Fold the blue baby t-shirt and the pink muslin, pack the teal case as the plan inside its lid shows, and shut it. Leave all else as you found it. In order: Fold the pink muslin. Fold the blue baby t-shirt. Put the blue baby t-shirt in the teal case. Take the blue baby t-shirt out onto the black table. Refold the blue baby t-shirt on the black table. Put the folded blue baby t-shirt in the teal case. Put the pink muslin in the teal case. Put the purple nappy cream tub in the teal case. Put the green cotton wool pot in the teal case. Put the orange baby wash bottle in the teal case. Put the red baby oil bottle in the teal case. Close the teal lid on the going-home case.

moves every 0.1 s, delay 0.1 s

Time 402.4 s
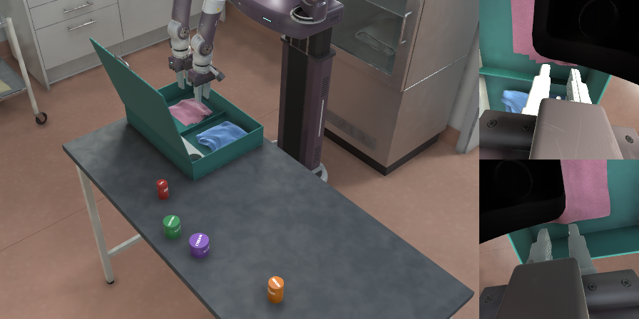C541 R445806703502600494423498437026e460686730 L463808683495600503578502563026e491686691

R506519506 L507520505
R506520505 L505520504499500500500
R505520504 L505520504
R504520503 L503519503
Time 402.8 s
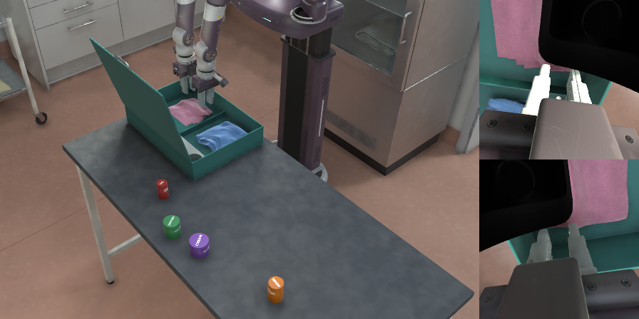C541 R447815706502600495423499436026e459693729 L466816685496600503577502563026e490693691

R502516502 L502515502
R501510501 L502511501
R501505500 L501505500
R501501500
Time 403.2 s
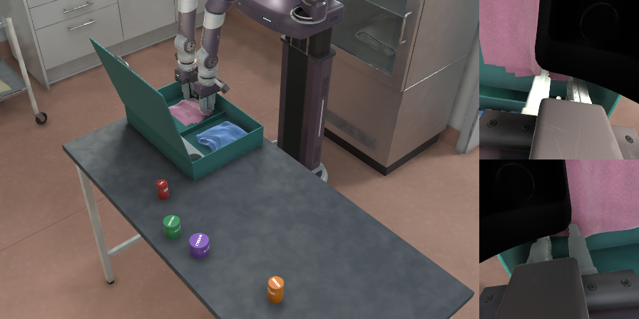C541 R448821706502600495423499437026e459698728 L466823685496600502577502563026e489698691

hold
hold
R500503501 L500503501
R500507500 L500507500
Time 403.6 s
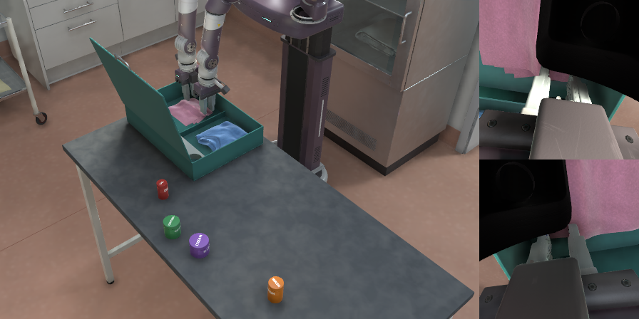C541 R448822706502600495423498437026e459699728 L466823685496600502577502563026e489699691

R500508500 L500509500
R500506500 L501507500
R501504501 L501504500
hold
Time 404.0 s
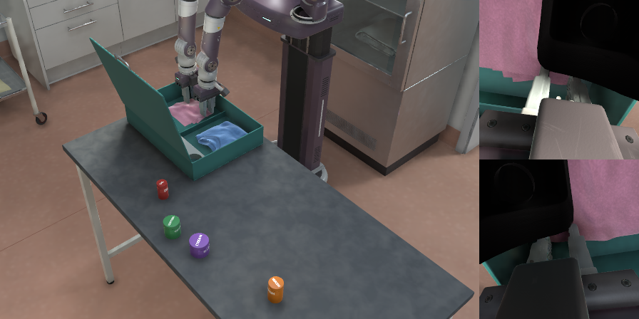C541 R448825706502600495423498437026e459701728 L466825685495600502577502563026e489701691

hold
hold
R500501500500500500494 L501503501501500500495
hold
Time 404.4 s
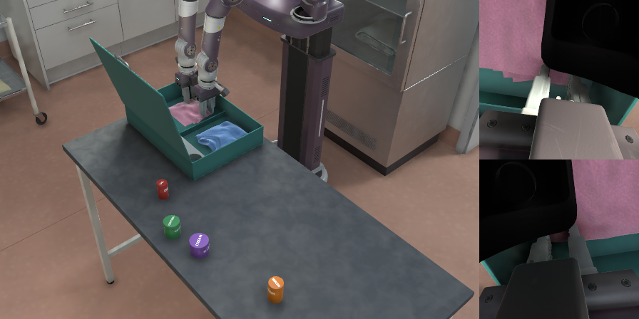C541 R448825706502600495423498437026e459701728 L466825685495600503577502563021e489701691

hold
hold
R501501501500500500495 L502504501500500499494
hold
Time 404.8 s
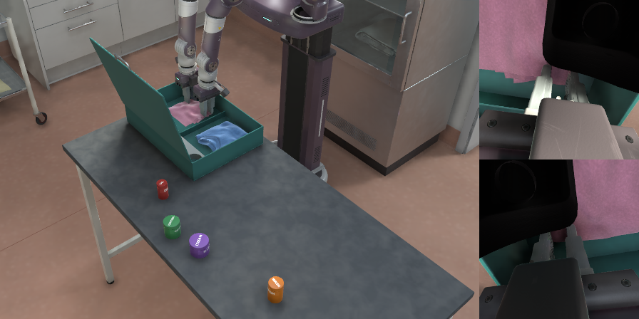C541 R448825706502600495423498437016e459701728 L466825685495600503577502563017e489701691

hold
hold
R500501500500500500494 L502503501500500500493
hold
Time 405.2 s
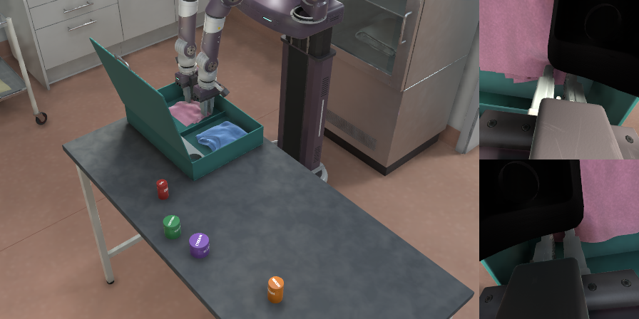C541 R448825706502600495423498436011e459701728 L466825685495600503577502563011e489701691

R500501500
hold
R500501500500500500496 L501503500500500500497
L501503500500500500504
hold
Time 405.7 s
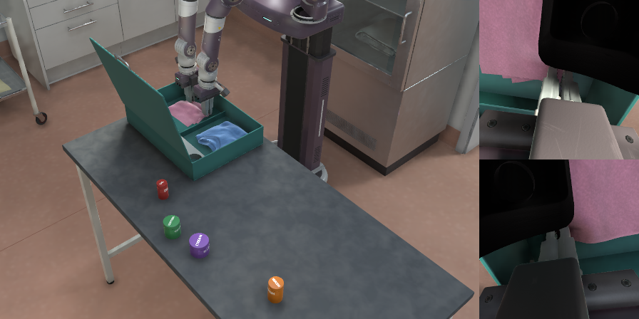C541 R448825706502600495423498436005e459701728 L466825685495600503577502563006e489701691

hold
R501501501500500500495 L501503500500500500490
hold
hold
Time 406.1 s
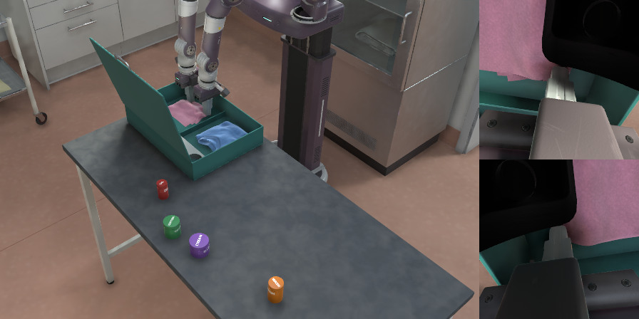C541 R448825706502600494423498436000e459701728 L466825685495600503577502563000e489701691

L501503501
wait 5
R498501498500500500514 L499503499500500500514
R496502497500500500521 L497503497500500499521
R496502497 L496503496
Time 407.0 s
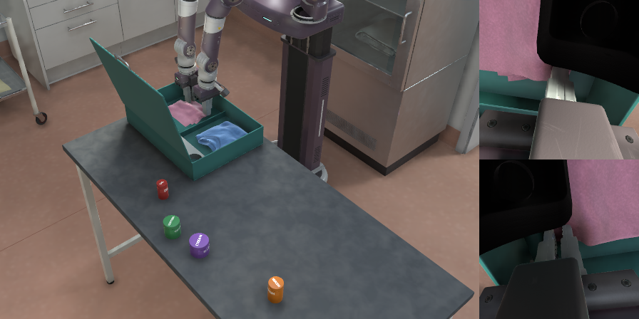C541 R447825705502600494423498436021e458702728 L465825685495600503577502563021e488701691

R497501498500501501507 L497502497500500500507
R497502498 L498502498
R498502499500500500508 L498502498500500500508
R497501498 L498502498
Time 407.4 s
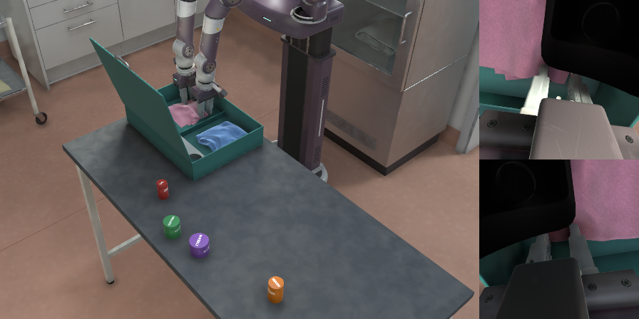C541 R446825704502600494423498437035e458702728 L464826683495600502577502563035e488702690

R498502499500500500507 L498502498500500500507
R497502498 L498502498
R497501498500500500508 L498502498500499499508
R497502498 L498502498
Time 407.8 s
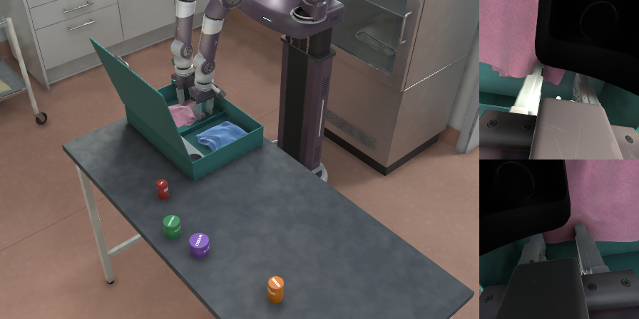C541 R444825703503600494423498436050e457703727 L462826682495600502577503563049e488702690

R498501499500500501507 L498502498500500499508
R498501499 L498502498
R497500498500500500507 L499501498501500500507
R497500498 L499501498
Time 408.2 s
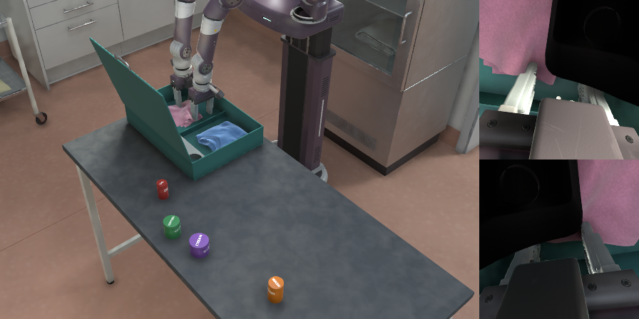C541 R443825702502600494423498436064e457703727 L461826681495600502577503563064e488703689

R497500498500500500507 L498501498500500499508
R498500498 L498501498500500499500
R498500498500500500508 L498501498500500499507
R498500498 L498501498
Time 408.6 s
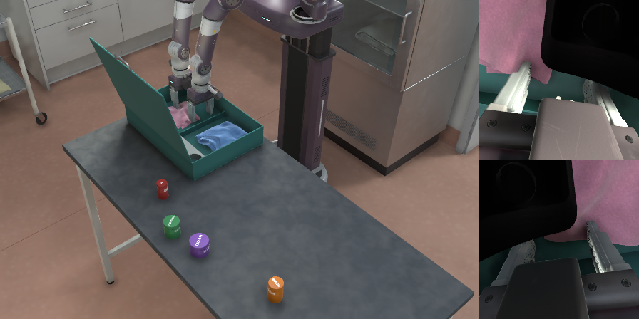C541 R442825701502600494423498436079e457704727 L460826680495600502577502563078e488703689

R497500498500500500507 L499501498500500500508
R497500499 L499501498
R498500498501500500507 L498501498501500499507
R498500498 L498501498501500499500
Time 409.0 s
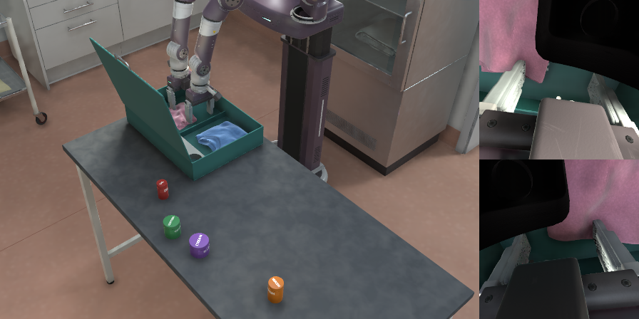C541 R441825700502600495423498436092e456704727 L459826679495600502577502563093e488704688

R498500498500500500500 L498501498
hold
R500500500
hold
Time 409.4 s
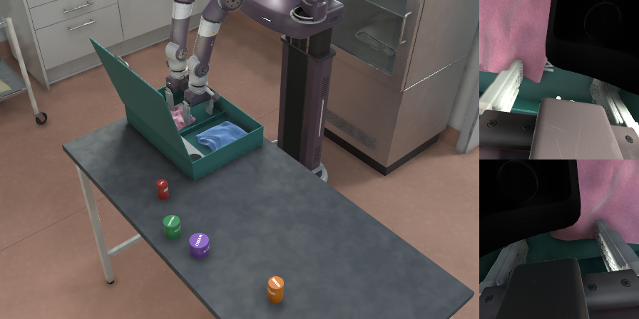C541 R440825699502600494423498436092e456705727 L458826679495600502577502563093e488704688

hold
R501494501 L502495501
R500488501 L502488501
R499481499 L500481500
R498477498 L498477499
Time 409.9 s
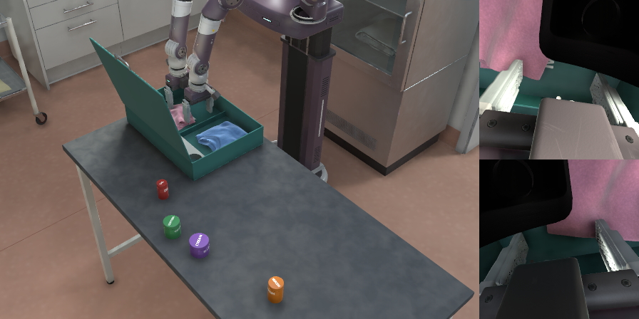C541 R439821699502600495423498436093e456700728 L458822679495600503577502563093e488700688

R495476495 L495477496
R491478493 L491478493
R489479491 L490479491
R489480491 L489479490
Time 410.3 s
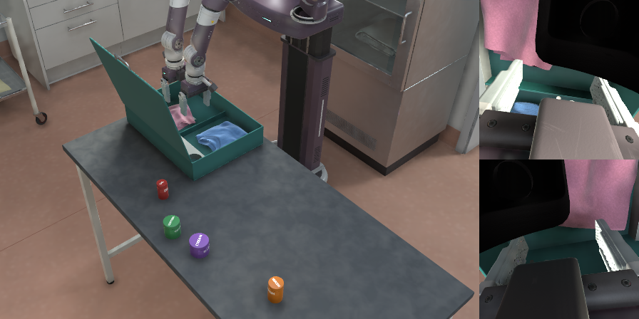C541 R436811696502600494423498436093e456694729 L454812676495600503577502563093e489694687

R491484493 L492484493
R494488495 L494488495
R497494498 L497494498
hold
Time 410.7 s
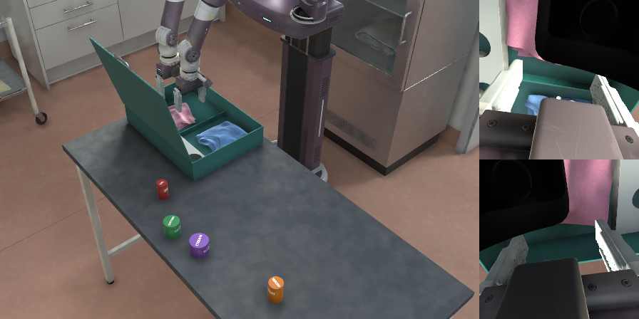C541 R433806694502600495423498436093e455691729 L451807673495600503577502563093e490691687

hold
hold
R503502501500502500468 L501502501500502500468
R506505503500505500460 L502506501500504500460
R509509504499507499460 L502509501501507500460
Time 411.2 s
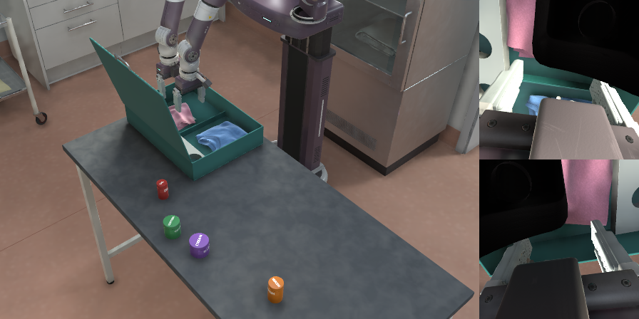C541 R434808694502600494420498440042e455692729 L451809673496600503580501560051e489692687

R511512504499509499466 L502512501501509501460
R512513504499509499500 L502513501501510501467
R512513505499509499482 L503513502501509500477
R512513505499510499500 L503513502501509500500
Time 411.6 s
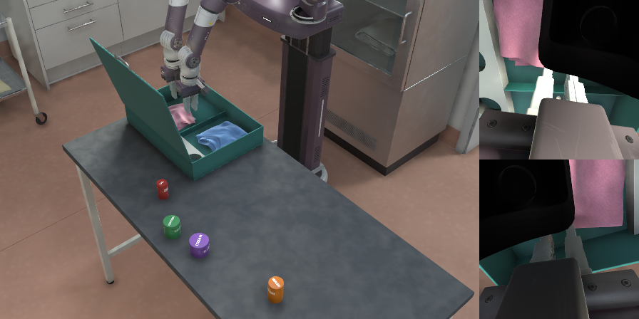C541 R438813696503600493414499450000e456695728 L452814674496600505587501550000e489697685

R511513505499510499500 L502514502502509500500
R509514504500507499500 L501515501501508501500
R506516502500504499500 L501516500500505501500
R503514501499502500500 L501513500
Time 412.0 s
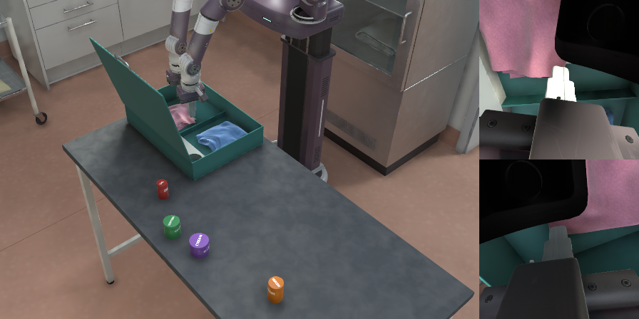C541 R442820697504600492409500459000e457700727 L452821674497600507592500540000e488704685

R501511501 L501510501
R501509501 L501509501500500500500
R501509501500500500500 L501510501
hold
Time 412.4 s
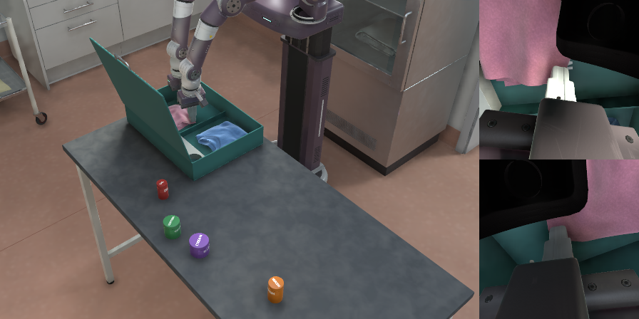C541 R442824697503600492408500460000e457704727 L452825674497600508592500540000e488708684

hold
hold
hold
R501501502500498500500 L504502503500498500500
R503501503500496500500 L506502505500496500500
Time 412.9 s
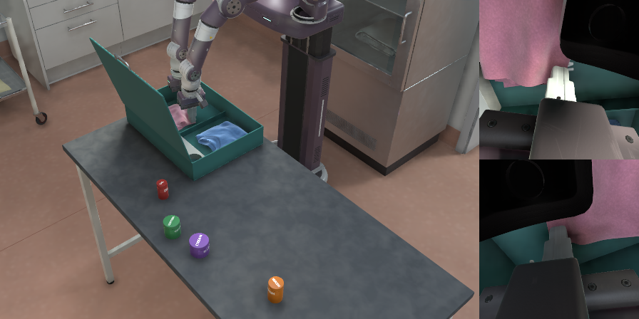C541 R442824697503600492409500459000e457704727 L453825674496600507591500541000e488708685

R504501504500494500500 L509503508501494500500
R505501506500493500500 L511502510501493500500
R506501507500492500500 L514502511500493499500
R507501507501492500500 L513503511500492499500
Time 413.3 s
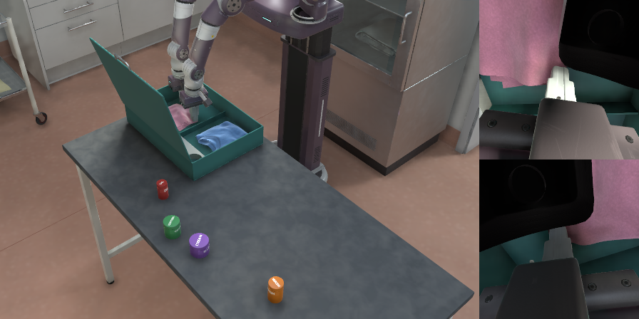C541 R443824698504600492412499452000e457704727 L455825677495600507588501548000e488706686

R507501507501493500500 L513503511501493500500
R507501507500494500500 L513502511501494500500
R508501508500495499500 L513503511501495499500
R508501509500496499500 L513503511501496499500
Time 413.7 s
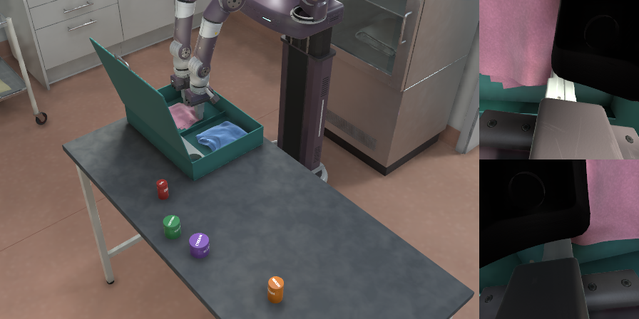C541 R445824701504600492417499444000e458703728 L460825681494600506583501556000e489703687

R508501510500496500500 L513503511501496499500
R508501510501496500500 L513503511500496499500
R509501509501496500500 L513503512500496499500
R509501509500497500500 L513503511501497500500
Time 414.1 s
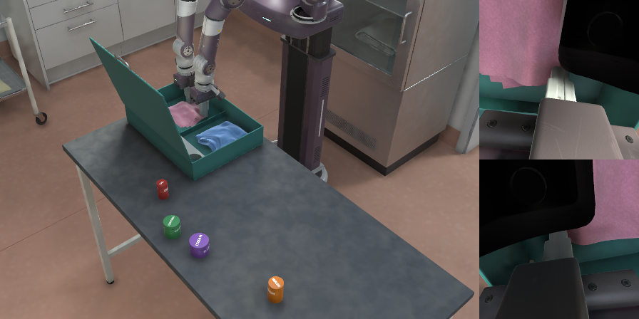C541 R448824704505600493421499439000e459702729 L464825684494600506580501561000e489702690

R507501507500497500500 L511503509501497500500
R505501505e499500498 L509503507
R504501504e498500497 Le501503501
hold
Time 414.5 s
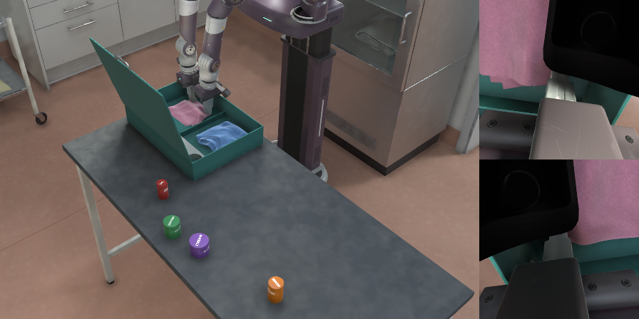C541 R450824706505600493423499437000e459701729 L467825687494600506577501563000e490701691

hold
L503503502
L503502502
R501501501 L503498502
L502493501
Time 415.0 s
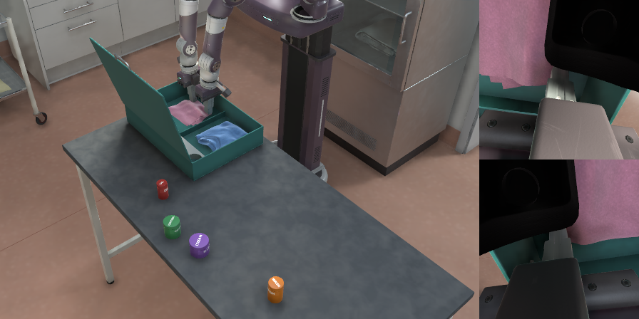C541 R450825706505600493422499437000e459701729 L467825687494600506577501563000e490701691

L501487500
L500484498500499499515
L499486494499494498500
L498492490498489497525
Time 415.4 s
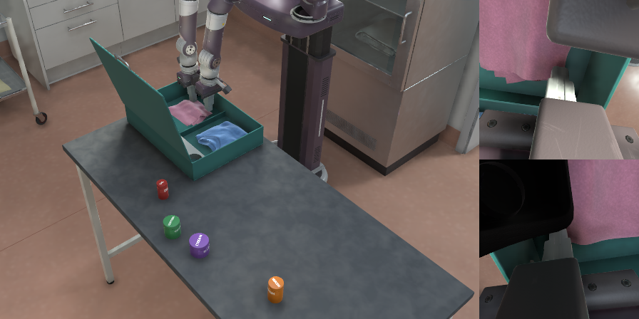C541 R450824706505600493422499437000e459701729 L467820687495600506576500564015e490695690

L497496486498487496500
L496498485497487495516
L496498484497487495500
L497498484497487496506
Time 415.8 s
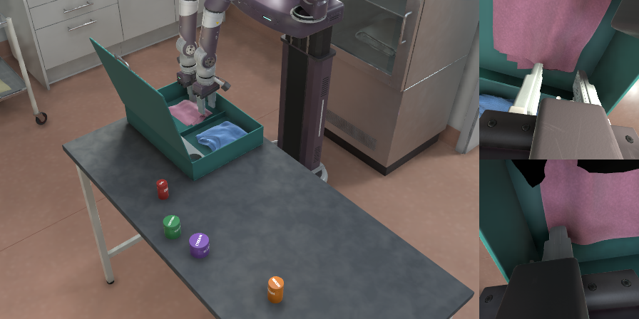C541 R450825706505600493422499437000e459701729 L465819681500600502563498577046e488695688

L498498487497489497500
L498498492498492498500
hold
hold
